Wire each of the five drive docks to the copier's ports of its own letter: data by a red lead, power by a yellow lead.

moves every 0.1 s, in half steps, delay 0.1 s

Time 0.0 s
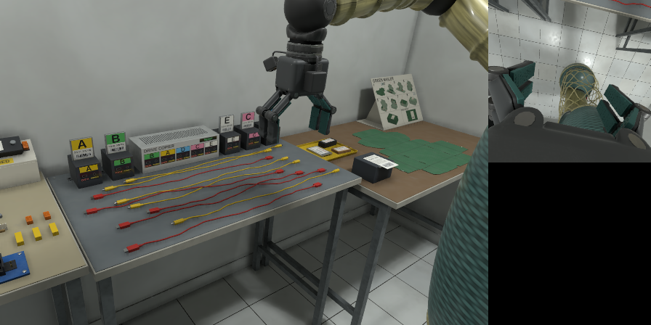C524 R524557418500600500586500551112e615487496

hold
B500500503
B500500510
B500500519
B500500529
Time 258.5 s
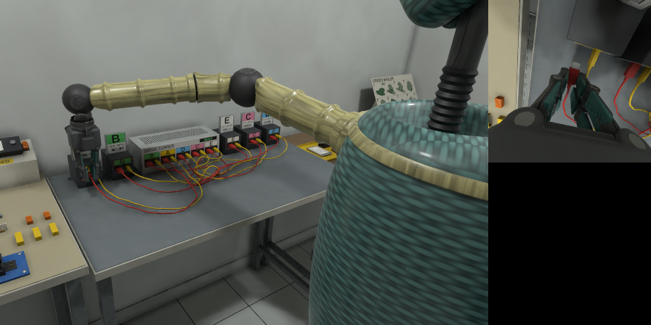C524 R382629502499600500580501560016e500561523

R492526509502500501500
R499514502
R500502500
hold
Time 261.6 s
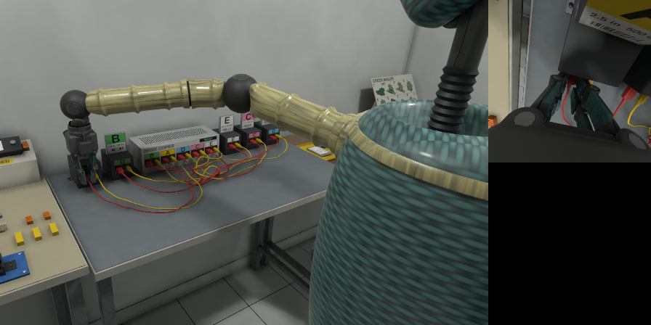C524 R378633507500600500580500560017e497564521

hold
hold
R501496498
R501482498502500501500
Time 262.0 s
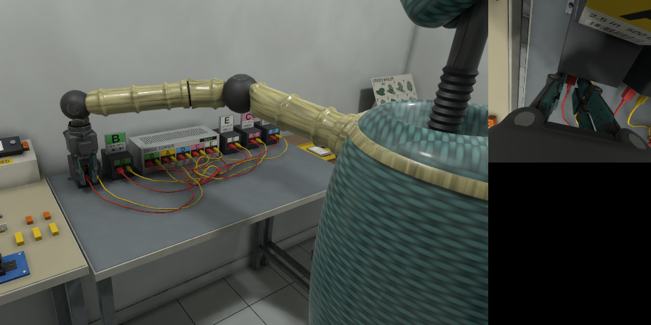C524 R378633507500600500580500560022e497564521

R502462497
R507442488501500503500
R516430477501500503540e515466511
R528428461500500500540e520468514
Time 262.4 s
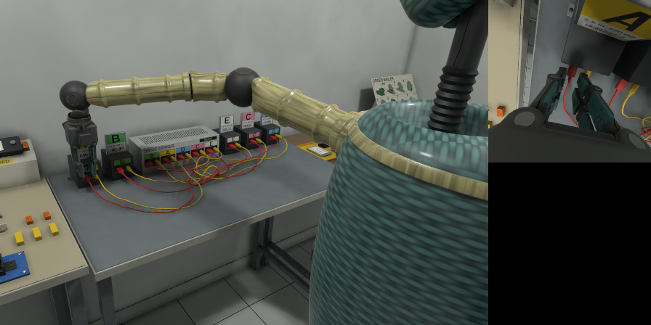C524 R380622505498600501580501560023e500557522

R539432446500500500540
R544436440500500500540
R544438440500500500540e527462513
R539448449499500497536e518474508
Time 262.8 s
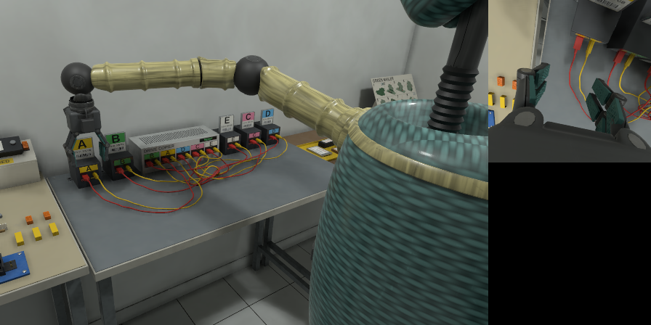C524 R389608493498600501580501560100e506549526

R533460456499500497500
R524470468
R515480479
R506490490
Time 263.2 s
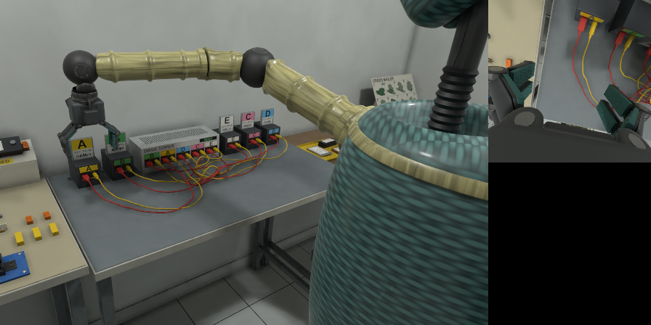C524 R394601486498600501580500560112e508544527

R502498497
hold
hold
hold
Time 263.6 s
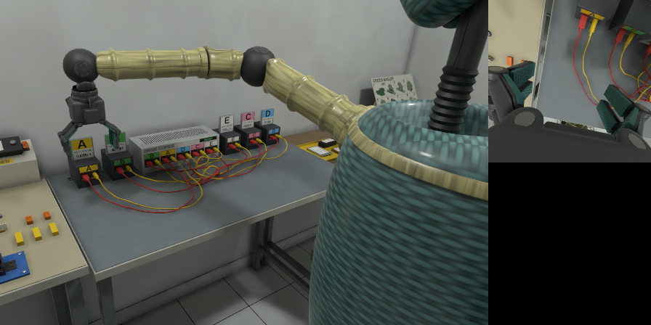C524 R395601485499600501580500560112e508544526

hold
hold
hold
hold
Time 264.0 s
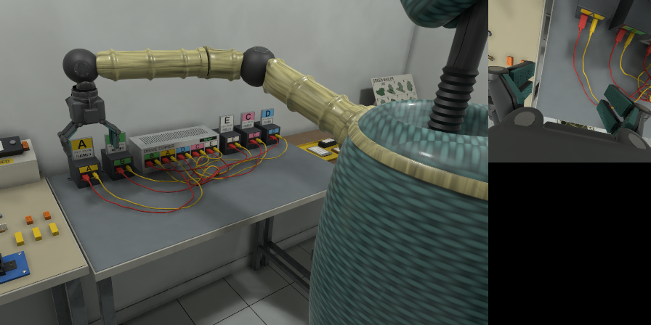C524 R395601485499600501580500560112e508544526

hold
hold
hold
hold
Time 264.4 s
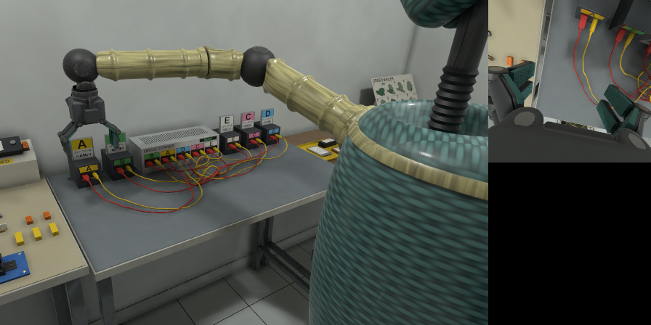C524 R395601485499600501580500560112e508544526

done
